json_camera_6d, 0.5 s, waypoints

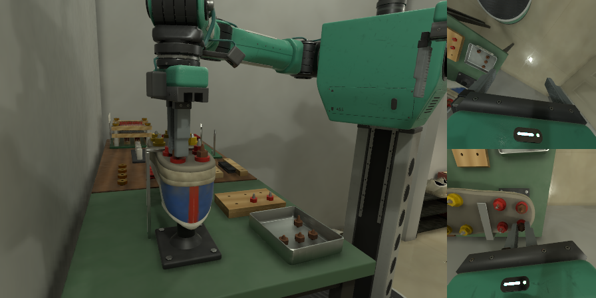R -71 -3 438, -4 98 21, 50 20 -84, 15. L 348 -82 391, -3 98 22, 69 18 -70, 110. Camera 286, 4 -98 -21
{"right": {"position": [-0.071, -0.003, 0.438], "rotation": [0.863, -0.074, 0.500, 0.504, 0.197, -0.841], "gripper": 0.015}, "left": {"position": [0.348, -0.082, 0.391], "rotation": [0.720, -0.129, 0.682, 0.693, 0.177, -0.699], "gripper": 0.110}}

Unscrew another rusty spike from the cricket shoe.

{"right": {"position": [-0.072, -0.003, 0.439], "rotation": [0.505, -0.166, 0.847, 0.862, 0.135, -0.488], "gripper": 0.025}, "left": {"position": [0.348, -0.082, 0.391], "rotation": [0.720, -0.128, 0.682, 0.693, 0.176, -0.699], "gripper": 0.110}}
